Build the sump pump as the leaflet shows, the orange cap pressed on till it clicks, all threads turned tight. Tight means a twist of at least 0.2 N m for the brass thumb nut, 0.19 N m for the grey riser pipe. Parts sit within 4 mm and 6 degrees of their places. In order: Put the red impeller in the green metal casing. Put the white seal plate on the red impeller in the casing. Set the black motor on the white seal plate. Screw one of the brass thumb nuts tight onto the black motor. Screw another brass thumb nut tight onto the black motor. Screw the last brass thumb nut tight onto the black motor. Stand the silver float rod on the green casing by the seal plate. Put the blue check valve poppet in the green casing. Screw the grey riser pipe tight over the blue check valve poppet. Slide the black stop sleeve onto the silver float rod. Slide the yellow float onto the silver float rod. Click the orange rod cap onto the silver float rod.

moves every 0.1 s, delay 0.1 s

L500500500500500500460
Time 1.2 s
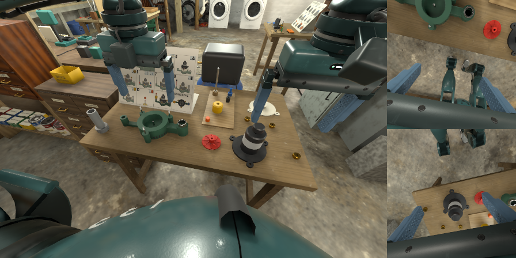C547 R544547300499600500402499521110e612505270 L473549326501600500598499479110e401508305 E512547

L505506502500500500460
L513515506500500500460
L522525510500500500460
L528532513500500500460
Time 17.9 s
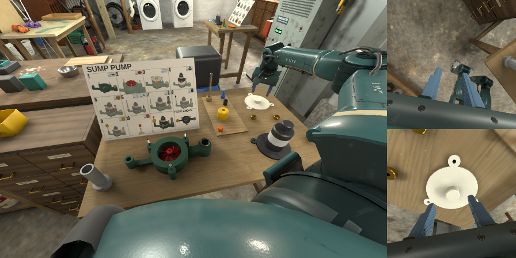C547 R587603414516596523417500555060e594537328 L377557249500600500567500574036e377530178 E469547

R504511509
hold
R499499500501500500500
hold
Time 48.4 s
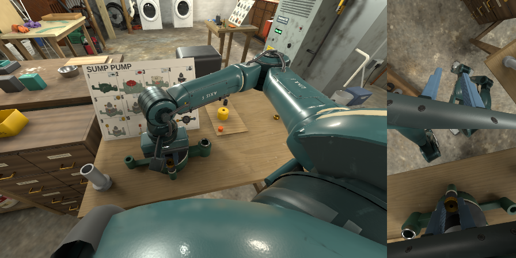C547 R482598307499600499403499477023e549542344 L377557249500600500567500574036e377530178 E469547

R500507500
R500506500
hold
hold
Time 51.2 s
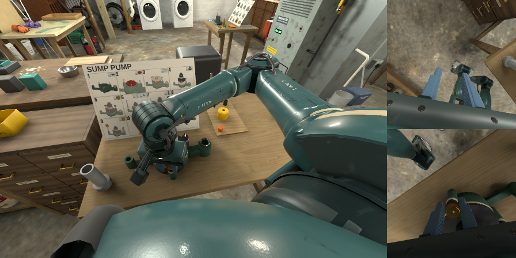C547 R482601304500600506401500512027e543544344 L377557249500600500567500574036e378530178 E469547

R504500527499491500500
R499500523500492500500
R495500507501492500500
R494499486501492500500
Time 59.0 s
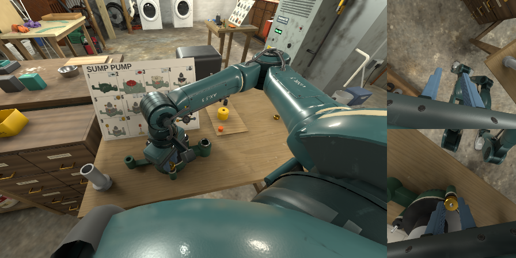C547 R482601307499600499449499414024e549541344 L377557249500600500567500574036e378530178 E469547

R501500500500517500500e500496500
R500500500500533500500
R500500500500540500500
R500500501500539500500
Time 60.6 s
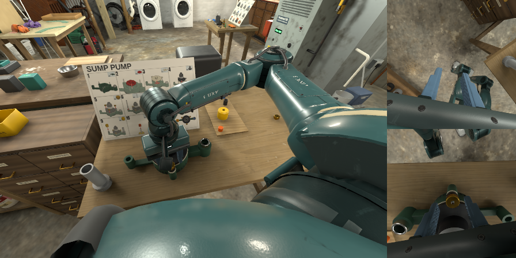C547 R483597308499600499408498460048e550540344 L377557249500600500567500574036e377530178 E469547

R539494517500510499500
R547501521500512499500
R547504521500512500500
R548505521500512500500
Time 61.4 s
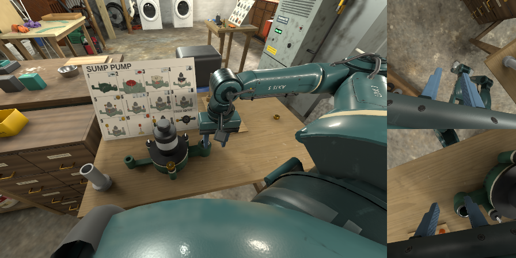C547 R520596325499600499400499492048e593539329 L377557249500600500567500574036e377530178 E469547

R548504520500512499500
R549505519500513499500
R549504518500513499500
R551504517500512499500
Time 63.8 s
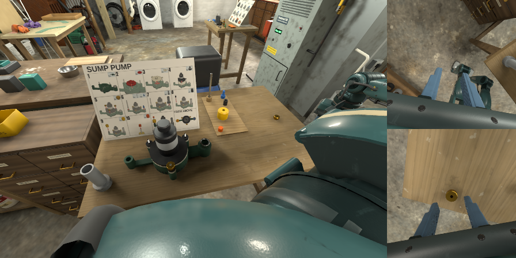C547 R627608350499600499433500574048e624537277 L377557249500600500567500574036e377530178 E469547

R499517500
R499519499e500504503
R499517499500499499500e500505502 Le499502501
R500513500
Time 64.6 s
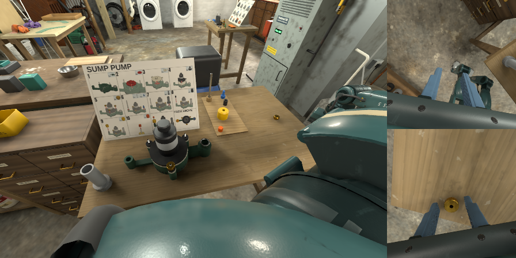C547 R627618350500600500433500574048e624539279 L377557249500600500567500574036e377531178 E469547

R500500500500500500460
R500500500500500500460
R500500500500500500460
R500500500500500500467
hold
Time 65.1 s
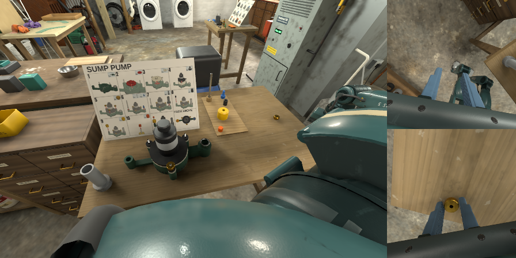C547 R627618350500600500433500574026e624539279 L377557249500600500567500574036e377531178 E469547

hold
R500496500
R500489500
R500485500
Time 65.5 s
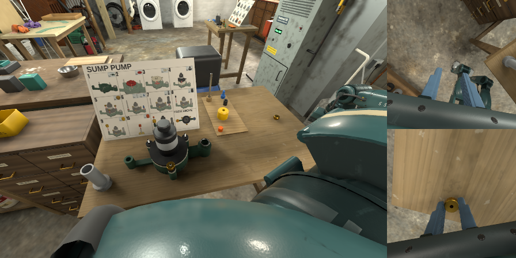C547 R627617350500600500433500574025e624539279 L377557249500600500567500574036e377531178 E469547

R500485500
R500489500
hold
hold
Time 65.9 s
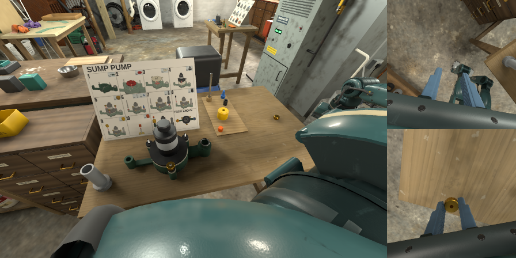C547 R627612350500600500433500574025e624538277 L377557249500600500567500574036e377531178 E469547

hold
R486498502500503500500
R471496505500505500500
R459494507500506500500e500501507
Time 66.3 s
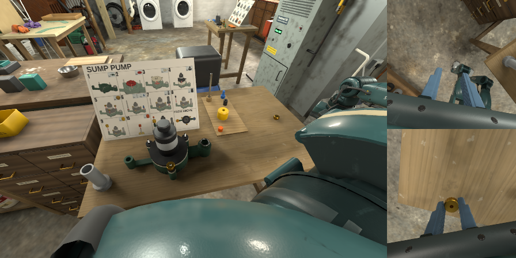C547 R622611351500600500435500576025e624538278 L377557249500600500567500574036e377531178 E469547

R452494508500507500500e498503510
R447493509500508500500e497502515
R447493508500509500500
R447493508500509500500
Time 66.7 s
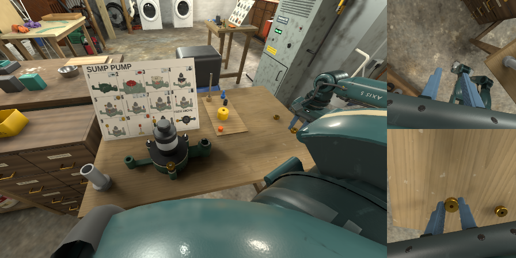C547 R602609354500600500443500582025e623538282 L377557249500600500567500574036e377531178 E469547

R448493508500508500500
R448493509500508501500
R448493509500508501500
R447492508500508500500
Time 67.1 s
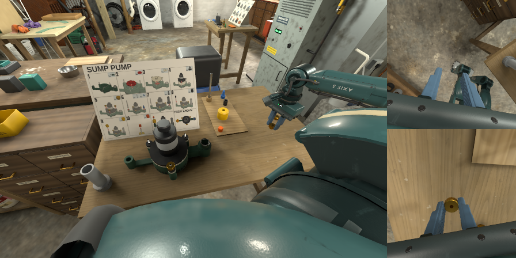C547 R579606357500600500454500589025e620538293 L377557249500600500567500574036e377531178 E469547

R446493508500509500500
R448493509501509500500
R447493508500508500500
R448493508500508500500
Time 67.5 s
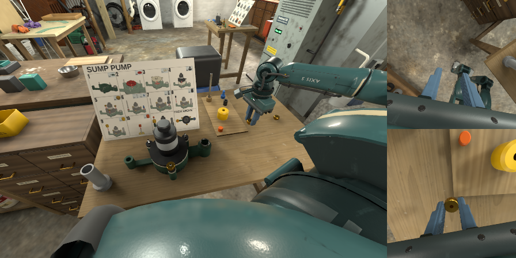C547 R556602361500600500466500594025e612539308 L377557249500600500567500574036e377531178 E469547

R447493509500508500500
R447493509501508501500e468498534
R448493508501508501500e465497532
R448492508500509500500e462497531
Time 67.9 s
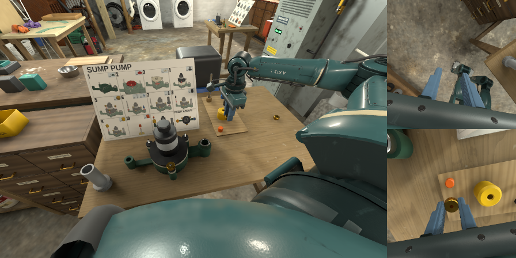C547 R533600364500600500477500597025e599539324 L377558249500600500567500574036e377531178 E469547

R447493508500509500500e459498527
R446492508501508500500e456496525
R447493506501508500500
R448492500500509501500
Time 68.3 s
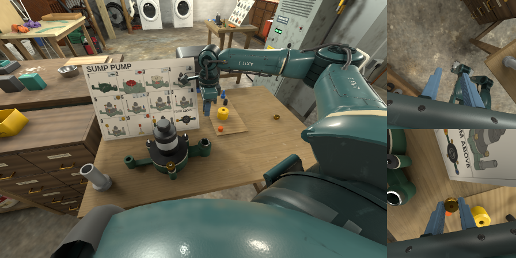C547 R510596367500600500490500600025e581537336 L377557249500600500567500574036e377531178 E469547

R448493494500509501500
R450493486501509500500
R452493479501509500500
R456493472500509501500
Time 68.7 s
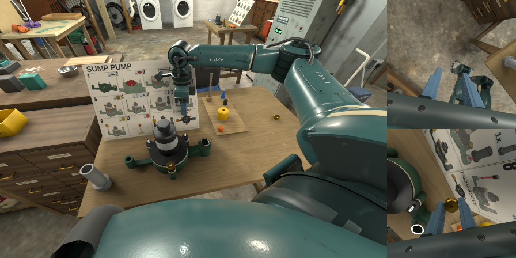C547 R488593363500600500504500600025e562536342 L377557249500600500567500574036e377531178 E469547

R460494466500509501500e467493503
R463494462500509500500e470492501
R465494459500508500500e470496500 Le501498499
R468495459500508500500e471499499
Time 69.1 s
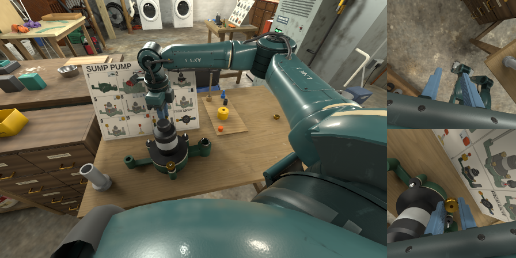C547 R471590348500600500518500598025e548533344 L377557249500600500567500574036e377530178 E469547

R470496462500508501500e471498498
R477503471500507501500e477500497 Le500500500
R486508483500505500500
R495507493
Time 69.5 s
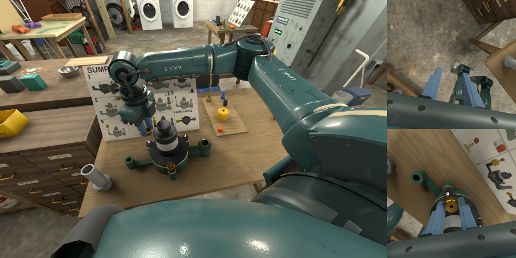C547 R460591333499600500528500596025e535533343 L377558249500600500567500574036e378529178 E469547

R499502498
hold
hold
R500505501
R500510500500500501500
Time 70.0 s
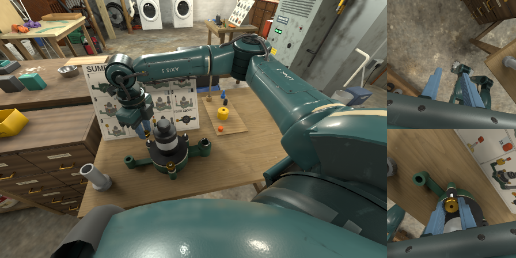C547 R459591332499600500529501596025e534534343 L377557249500600500567500574036e378530178 E469547

R500511500
R500508500
R500507500
R500507500
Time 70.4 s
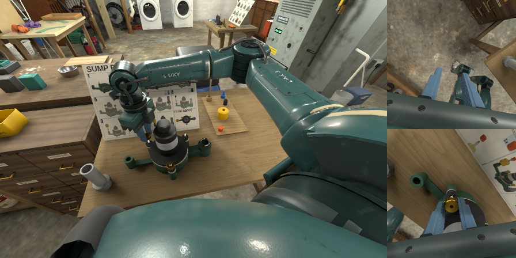C547 R459595332498600500529501596025e534536343 L377557249500600500567500574036e377530178 E469547

R500508500
R500508500
R500507500
R500506500
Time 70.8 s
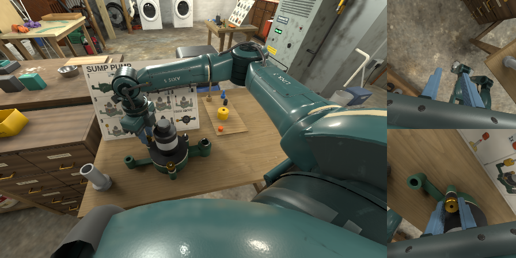C547 R459599332498600500529501596025e534538343 L377557249500600500567500574036e378530178 E469547

R500504500
hold
hold
R500501500500523500500
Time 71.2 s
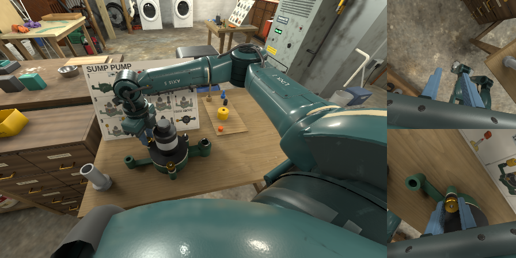C547 R459600332498600500529501596025e534539343 L377557249500600500567500574036e377530178 E469547

R500501501500546500500
R500501501500554500500
R501501501500551500510
R500501500500532500500
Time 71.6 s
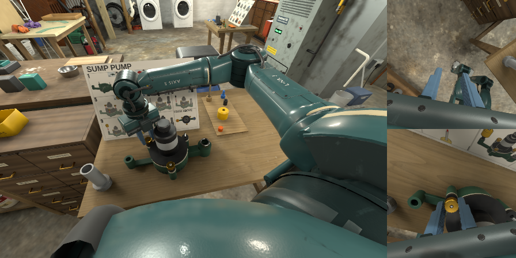C547 R459600332499600500580501560025e534539343 L377557249500600500567500574036e377530178 E469547

R500500499499511500500
R502499491497499499500
R505499485495493497500
R507499491496491498493
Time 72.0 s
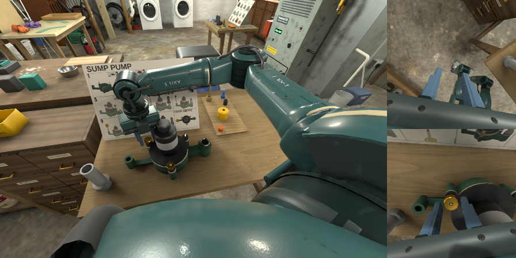C547 R460601330500600497589501546035e534540343 L377557249500600500567500574036e378530178 E469547

R507499502498491499500
R498500517499492500500
R486500524500492500500
R483500515501492500500
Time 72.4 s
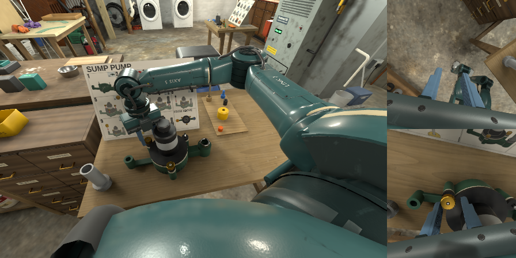C547 R460600333502600494582502558035e534540343 L377557249500600500567500574036e377530178 E469547

R489500499501492500500
R505500485501491500500
R518500478500491500500e514496503
R518500485499492500500e516497503
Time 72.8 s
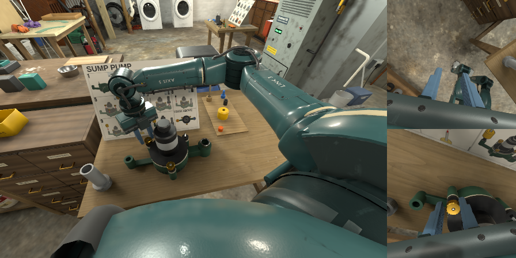C547 R459600332503600496574501568029e531540342 L377557249500600500567500574036e378530178 E469547

R509500500499492500500e510497502
R493500514500492500500e496499499
R480500520500492500500
R481500513500492500500
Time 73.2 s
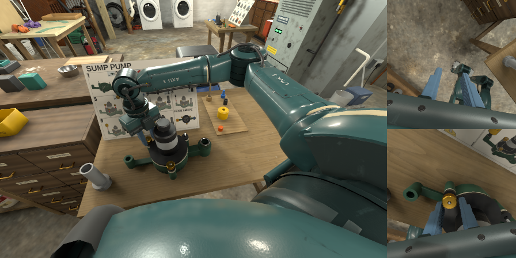C547 R459600332503600495564502576029e533538343 L377556249500600500567500574036e377530178 E469547

R491500500501492500500
R508500486501492500500
R522500483500492500500
R521500490499492500500
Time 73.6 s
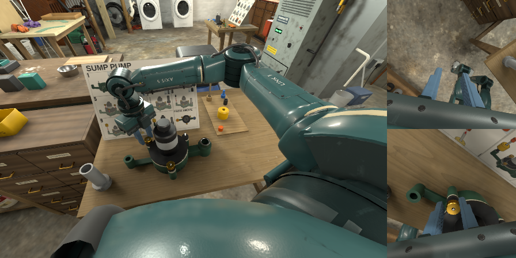C547 R459600332504600497555500584029e530538342 L377556249500600500567500574036e378530178 E469547

R509500502499492500500
R490500512500492500500
R477500514500492500500
R479500508500492500500
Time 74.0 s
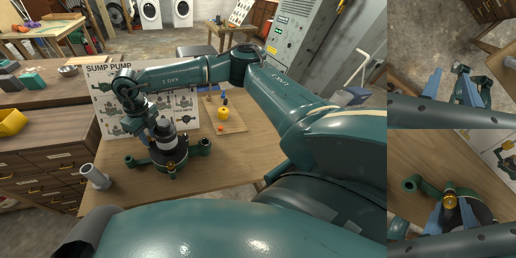C547 R459600333504600497544501590029e533538343 L377556249500600500567500574036e377530178 E469547

R491500497500492500500
R511500489501492500500
R526500489501492500500
R523500496500492500500
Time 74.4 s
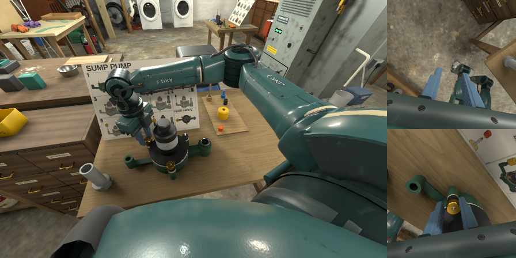C547 R459600332505600498532500595029e529538342 L377557249500600500567500574036e378530178 E469547

R508500504499492500500
R487500509499492500500
R473500508500492500500
R477500502501492500500
